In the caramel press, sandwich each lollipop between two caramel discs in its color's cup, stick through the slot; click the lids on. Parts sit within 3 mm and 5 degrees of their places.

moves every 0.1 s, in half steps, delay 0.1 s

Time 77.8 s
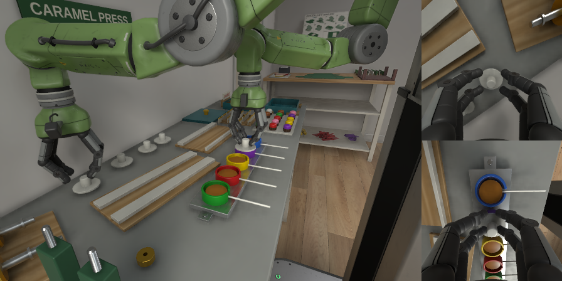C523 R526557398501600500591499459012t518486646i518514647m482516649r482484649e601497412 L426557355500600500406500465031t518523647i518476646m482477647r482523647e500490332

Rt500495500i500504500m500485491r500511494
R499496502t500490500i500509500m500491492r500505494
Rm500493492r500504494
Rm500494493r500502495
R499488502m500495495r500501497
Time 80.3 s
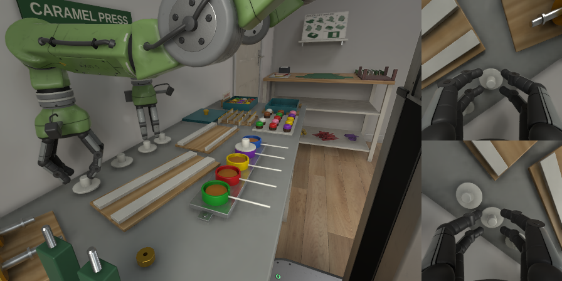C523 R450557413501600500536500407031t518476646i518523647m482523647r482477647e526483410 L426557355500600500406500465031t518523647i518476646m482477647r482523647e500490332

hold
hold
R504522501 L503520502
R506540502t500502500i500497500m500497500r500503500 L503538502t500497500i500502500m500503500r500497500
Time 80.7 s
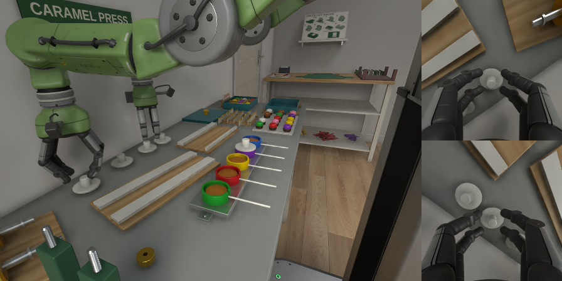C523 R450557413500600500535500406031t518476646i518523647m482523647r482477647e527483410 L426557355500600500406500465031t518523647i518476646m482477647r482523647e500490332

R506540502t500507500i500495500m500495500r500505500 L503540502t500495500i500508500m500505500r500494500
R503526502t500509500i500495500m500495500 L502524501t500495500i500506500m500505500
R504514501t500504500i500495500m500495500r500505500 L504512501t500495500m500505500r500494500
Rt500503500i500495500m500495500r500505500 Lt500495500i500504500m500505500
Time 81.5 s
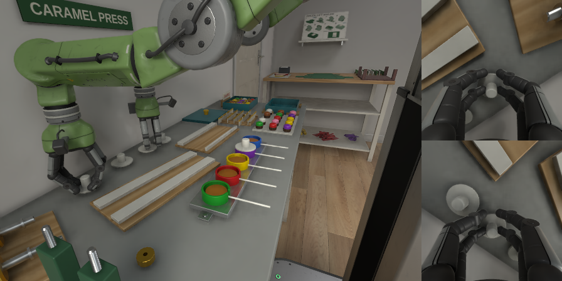C523 R451565413500600500535500406012t518486646i518514646m482517647r482483646e526483411 L426565355500600500406500465011t518514646i518486645m482483646r482517647e500491332

R502482501 L502482501r500484493
R503464499i500496499r500515494 L503462499i500503499
R508436498500498500500t500496502i500505502m500494498r500506498 L509434501499504502500t500505502i500494503m500506498r500493498
R518418495500494500500t500494502i500508503m500497499r500503499 L519418501499508502500t500506503i500491504m500503499r500496499
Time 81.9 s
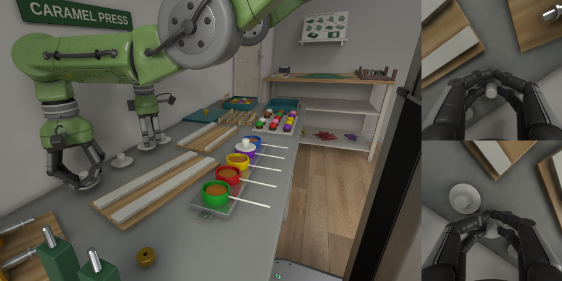C523 R451561413500600500535500407000t518492643i518505642m482516646r482484646e528484410 L426560355500600500406500465000t518509643i518495642m482484646r482516646e501490332

R544428481500488500500t500495502 L551430503500512500500t500504501i500494502m500506498r500494498
R573454467500482500500t500501500i500499500m500491497r500509497 L584456503501518498500t500497498i500504498m500513495r500487495
R594480456500476500500t500507497i500490496m500485494r500516494 L604480502498524499500t500493497i500509496m500517494r500484493
R599492455500472500500t500507497m500484494 L611492499498526499500m500516494
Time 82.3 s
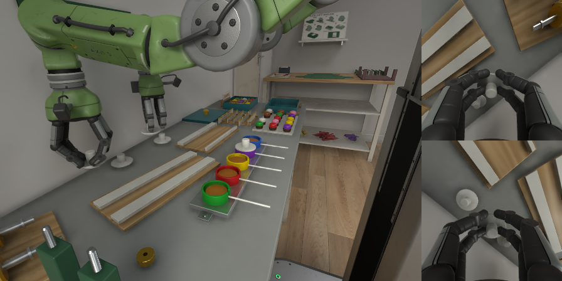C523 R458549409499600500543500410008t518487645i518511644m482516646r482483646e537488409 L435548356499600501404500473007t518513644i518490644m482483646r482516646e509492330

R600500454499468497500m500485494 L611500495498530499500
R597502454499466497500t500500501i500501500m500489496r500511496 L610502489499534497500t500501501i500499501m500512496r500488496
R597502454499466497500t500495502i500508503m500497499r500503499 L608502482499536497500t500507503i500491504m500504499r500497499
R597502454501464498500t500495502 L606502477501536498500i500491503
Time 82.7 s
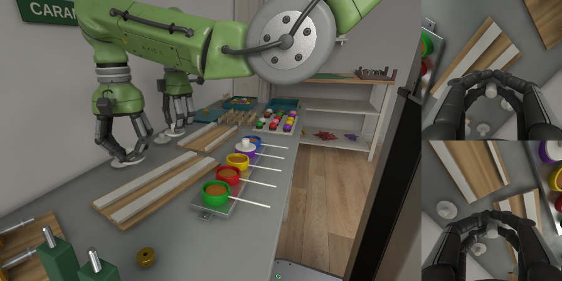C523 R479547400499600500561501421000t518492643i518505642m482516646r482484646e555495406 L458547355499600500400499494000t518509643i518495642m482483646r482516646e529496325

R599502453501464498500t500499500i500501501m500491497r500509497e584502500 L607502473501536498500t500501500i500499500m500510496r500490496e554502476
R599502453499466497500t500506497i500491496m500484494r500515494 L606500467498534499500t500493497i500509496m500516494r500484494
R597500454498468499500t500507497 L603502460499532502500r500483494
R594504456498470499500r500515494 L600506458500530500500r500484494
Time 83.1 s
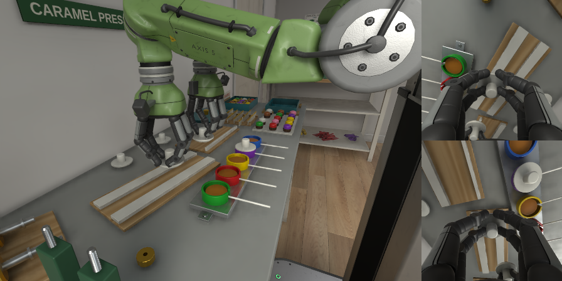C523 R499548391499600501579501439002t518490644i518508643m482516646r482484646e574496407 L479547350500600500402500519004t518511644i518491643m482484646r482516646e548497316

R580516462499474497500t500500501i500500501m500489496r500511496 L583514461499526497500m500515494
R563528470499478497500t500494502i500508503m500497499r500503499e526504508 L564526468499520497500t500505502i500494503m500506498r500493498e563472467
R538530482500486500500t500494502 L537530481500514500500t500507502i500491503m500503499r500496499
R517526492499492502500t500497501i500504501m500494498r500506498 L517528492500510500500t500504502i500494502m500506498r500494498
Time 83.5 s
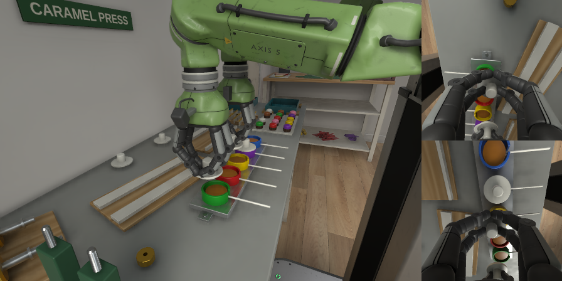C523 R517551382500600501590500456003t518489644i518509644m482516646r482483646e588498411 L498551341500600500408500538002t518511644i518493643m482483646r482516647e567492306

R506516499498496499500t500504499i500494498m500488496r500512496 L504516498t500497499i500504498m500513495r500487495
Rt500508497i500489496m500484494r500516494 Lt500493497i500510496m500516494r500484493
Ri500491496 Li500509496
Rm500485494 Li500504498
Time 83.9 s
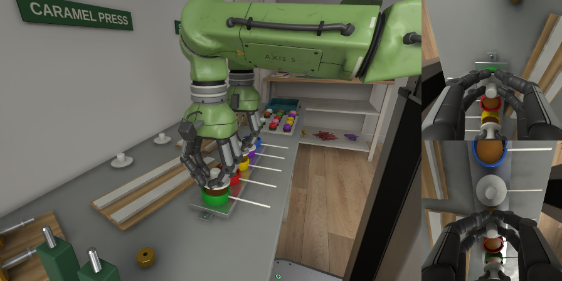C523 R518554382500600500591500459000t518491644i518506643m482516646r482484646e589498411 L499554341500600500409500541001t518510644i518493643m482483646r482516646e568492306

Rt500499500i500501500m500489496r500511496 Lt500501501i500498501m500512496r500489496
Rt500494502i500508503m500497499r500503499 Lt500506503i500491504m500504499r500497499
R500500500 Lt500506502i500491503
R498500499t500500501i500501500m500491496r500509497 Lt500501500i500499500m500510497r500491497
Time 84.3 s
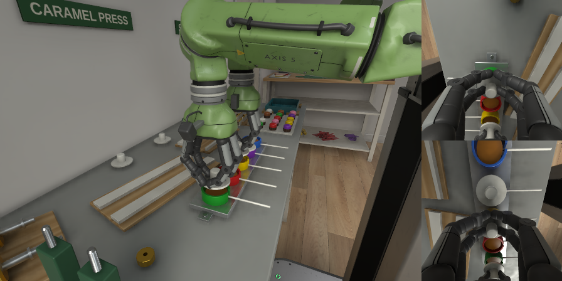C523 R518554382500600500591500459000t518490644i518507643m482516646r482483646e589498411 L499554341500600500409500541001t518510644i518493643m482483646r482516646e568492306

Rt500507498i500491496m500485494r500515494 L499500502t500494497i500509496m500516494r500484494
R500500500t500507497m500484494r500516494 Lt500493497r500483493
Rm500485494r500515494
Rt500499500i500500501m500489496r500511496 Li500503499
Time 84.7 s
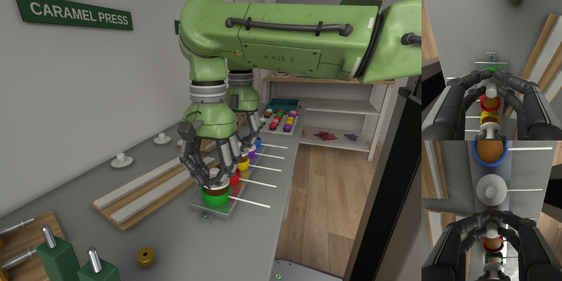C523 R518554382500600500591500459000t518492644i518505642m482516646r482484646e588498411 L499554341500600500409500541000t518509643i518495642m482484646r482516646e568492306

Rt500494502i500508503m500497499r500503499 Lt500505502i500493503m500505498r500495498
R503504499 L501504498t500506503i500491504m500503499r500496499
R504512501t500498501i500504501m500494498r500506498 L502512497i500492503
R504516501t500504499i500495498m500489496r500511496 L502518497t500499500i500501500m500509497r500491497
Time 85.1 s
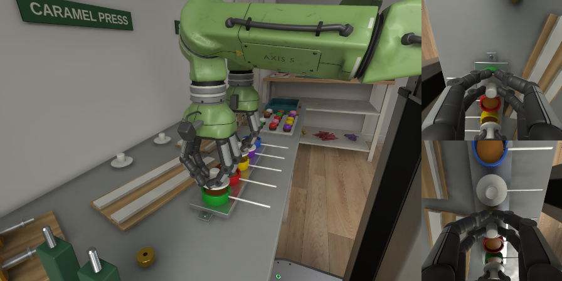C523 R518555382500600500591500458008t518487645i518511644m482516646r482483646e589498411 L499555341500600500409500541008t518513645i518489645m482483646r482516646e568492306

R502516501i500494498 L502516497t500496498i500505497m500512496r500488496
R500516500t500503499i500496499m500490497r500510497 L501516498m500511496r500489496
R500520500t500500499i500499500m500491497 L502520501t500499499i500502499r500490496
R503524502t500499500i500501500r500509497 L502524501m500510496
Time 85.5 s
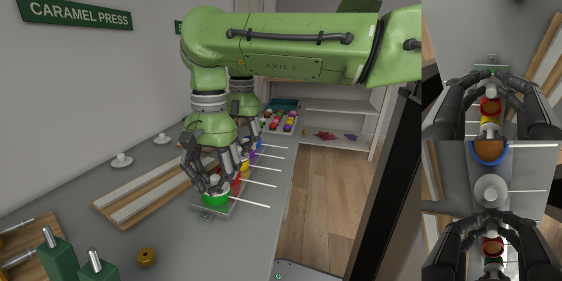C523 R518558382500600500591500458000t518491644i518506643m482516646r482484645e589499411 L499558340500600500409500541002t518511644i518492643m482483646r482516646e568493306

R502530504 L503530499m500510497r500491497
R504534505i500501500m500491498r500508498 L501532498
R501534506 L501532498i500499500m500509499
R501524506 L501524498r500491499
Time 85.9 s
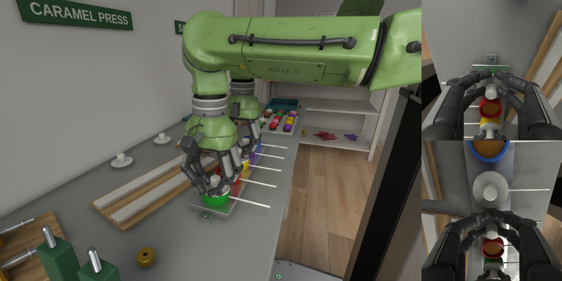C523 R518559381498600498591501459001t518490644i518507643m482516644r482483644e589499411 L499559341499600502409498541002t518511644i518492643m482483644r482516644e568493307

R501512506 L501510498
R501498506 L501498498
R504486505504500498500 L501484498
R504482505 L503480499m500509498
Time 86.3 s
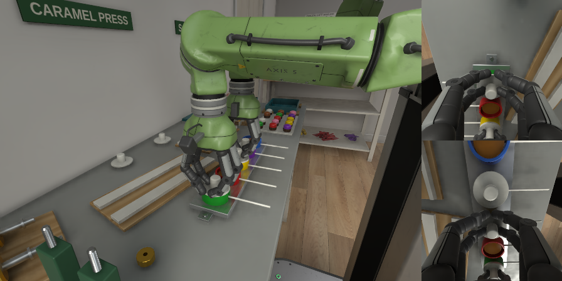C523 R518559381500600499591500459001t518490644i518507643m482517645r482484645e589499411 L499559340500600501409499541003t518511644i518491643m482483645r482516645e568493307

R503486502
hold
R502494501
hold
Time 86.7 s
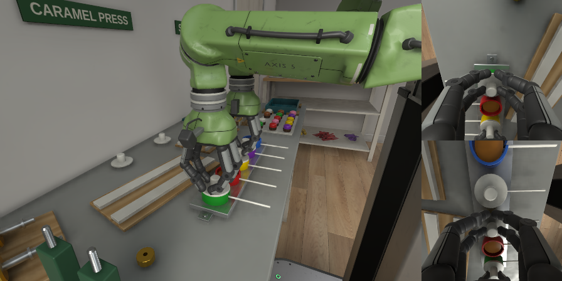C523 R518557382500600500591500459001t518490644i518507643m482517647r482484646e589499411 L499557340500600500409500541003t518511644i518491643m482483646r482516647e568493306

Rt500498501i500502501m500493497r500507497 Lt500502501i500498501m500507498r500492497
R502500501t500493502i500508503m500499499r500501499 L502498501t500507502i500493502m500501499r500499498
Rt500488502i500514503m500505500r500495500 L502500501t500511502i500487503m500495500r500505499
Rt500489502i500514503m500506500r500493501 Lt500510502i500487503m500494500r500507500
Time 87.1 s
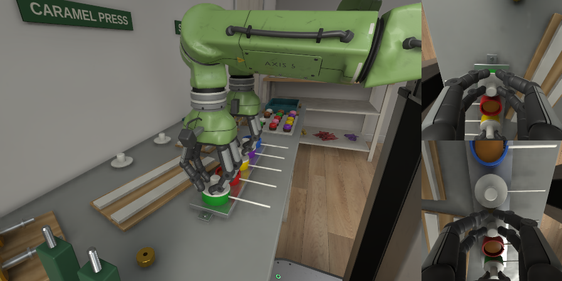C523 R518557382500600500591500459014t518484646i518514645m482519647r482482646e589499411 L499557340500600500409500541015t518517645i518485645m482482646r482517646e568492306

R499490502m500506500r500493500 L499490502m500494500r500507501
R494476506m500503500r500496500 L495476504r500504501
R477468521500502500500i500502500 L473468518500498500500m500499500
R451470542500506500500 L445470540500494500500
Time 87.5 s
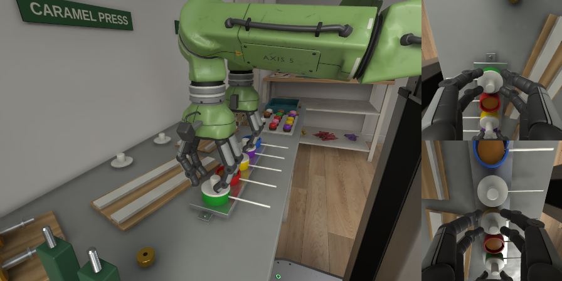C523 R516553384500600500591500458030t518477647i518523647m482524647r482476646e588498411 L497553342499600500409499541030t518523647i518477647m482476646r482524647e566492307

R429480561500512500500 L422480556498488499500
R419490568500518500500 L413492562499480497500
R415498571500526500500 L409498565500474500500
R415500571502532501500 L409498565502470501500
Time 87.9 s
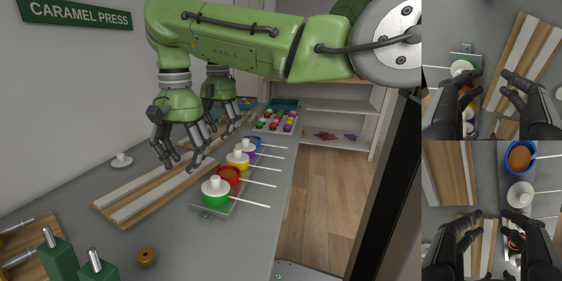C523 R502550395500600499586500449031t518477647i518523647m482524647r482476646e579497408 L482550352501600500405501531030t518523647i518477647m482477646r482524647e551495314

R418498570502534501500 L412498564502466501500
R420498570502538501500 L413498562502462501500
R419498568502540501500 L415498563499460502500
R419498568502540501500 L413498562499460502500
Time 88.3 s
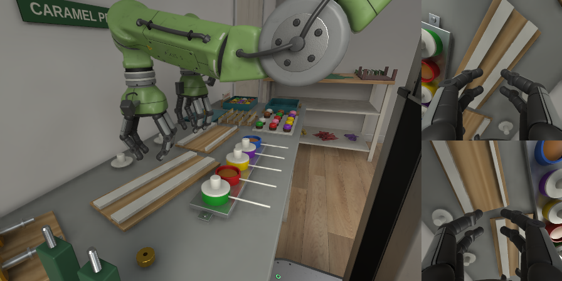C523 R484550410500600500570500429031t518477647i518524647m482524647r482476646e563496409 L463550366501600500400501506030t518523647i518477647m482477646r482524647e531496326

R419498568502538501500 L412498564502462501500
R419498568502536501500 L412498564502464501500
R429508561501532503500 L422508556501468503500
R442524551501528503500 L439522546501472503500
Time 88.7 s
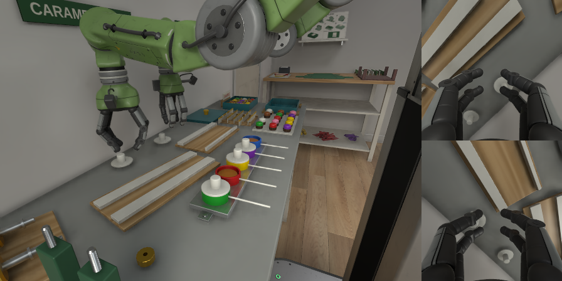C523 R466550424501600500548500413031t518477647i518524647m482524647r482476646e545491413 L444550379501600499402501479030t518523647i518477647m482477646r482524647e511492338

R463532533501520503500 L461532530503478502500
R484528513501514503500 L483530515503486502500
R499518502502508501500 L498520503501492503500
hold
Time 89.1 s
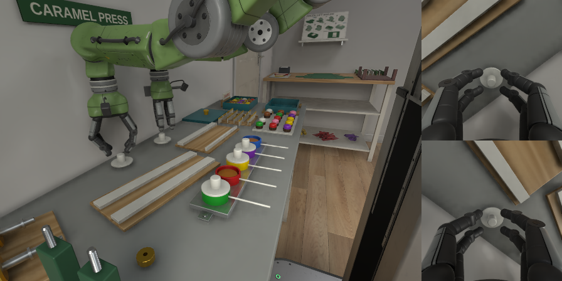C523 R459557430500600499536499407031t518477647i518524647m482524647r482476646e535487417 L436557384501600500406501465030t518523647i518477647m482477646r482524647e502488344

L504500498502500501500
R503500499
hold
R500514500 L500512500
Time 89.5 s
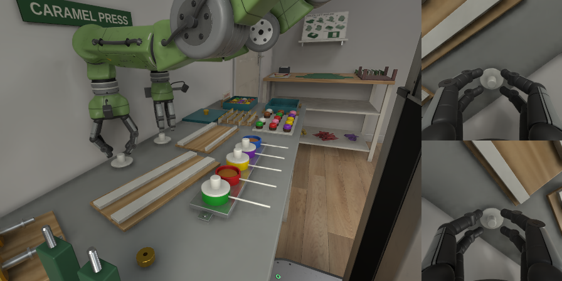C523 R459557430500600500535500406031t518477647i518524647m482524647r482476646e535488417 L436557384500600500406500465030t518523647i518477647m482477646r482524647e502488344

R503534499t500501500i500499500 L503534499t500499500i500501500r500499500
R504542501t500505500i500495500m500495500r500504500 L504542498t500495500i500506500m500504500r500494500
R503532499 L503532499
R501516498t500505500i500495500m500495500r500504500 L502516501t500495500i500506500m500504500r500494500
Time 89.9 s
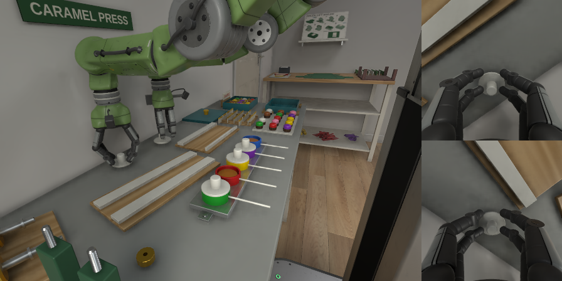C523 R459564430500600500536500407026t518480647i518521647m482522647r482478646e535488417 L436564384500600500406500465025t518520647i518479647m482478646r482521647e501489344

R503506499t500505500i500495500m500495500r500504500 Lt500495500i500505500m500504500r500495500
Ri500495500m500495500r500504500 Lm500504500
Ri500497500r500504500 Lm500505500
Rt500502499i500498499m500497499r500502499 Lt500498499i500505498m500504499r500494498
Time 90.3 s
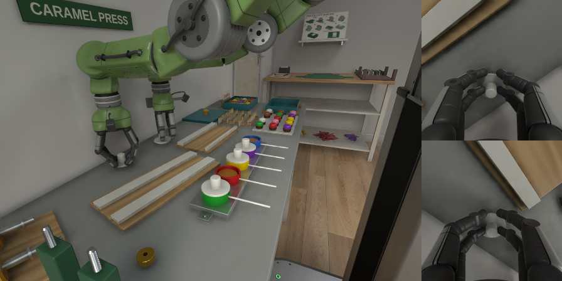C523 R459565430500600500535500406013t518486647i518515647m482517647r482482647e534488417 L436565384500600500406500465013t518514647i518485647m482482647r482517647e501489344

Rt500500499i500499500m500498500r500504500 Lt501500500i500501500m500504500r500497499
R503490499t500499500m500497499r500505500 L501490498t500501500m500505499
R503474499t500499501r500506500 L501474498t500501500r500497499
R506448499 L504446498500502500500i500499500m500506499r500496499
R509420497499496502500m500496499r500506498 L512420496500506500500r500495499
